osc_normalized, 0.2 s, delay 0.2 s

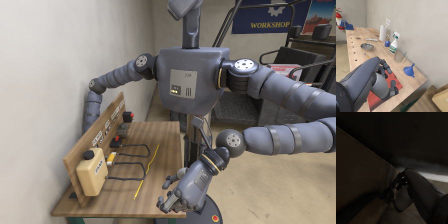R 178 -517 3, -76 15 -63, -19 -98 0, 4, tips 17 33 107, 18 60 109, 6 43 74, -10 40 66, -22 39 60. L 502 134 283, 20 -74 -65, -96 -26 0, 11, tips 18 -29 107, 17 -66 108, 7 -43 75, -10 -40 66, -21 -39 59. Base. Camera 727 304 655, -76 -48 -44, -52 85 -2

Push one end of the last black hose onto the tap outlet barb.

[0.000, 0.000, 0.000, 0.000, 0.000, 0.000, 1.00, 0.004, 0.019, -0.018, 0.005, -0.020, -0.020, 0.000, 0.000, -0.011, 0.000, 0.000, -0.016, 0.000, 0.000, 0.000, 0.000, 0.000, 0.000, 0.000, 0.000, 0.000, 0.78, 0.000, 0.000, 0.000, 0.000, 0.000, 0.000, 0.000, 0.000, 0.000, 0.000, 0.000, 0.000, 0.000, 0.000, 0.000, 0.000, 0.000, 0.000]
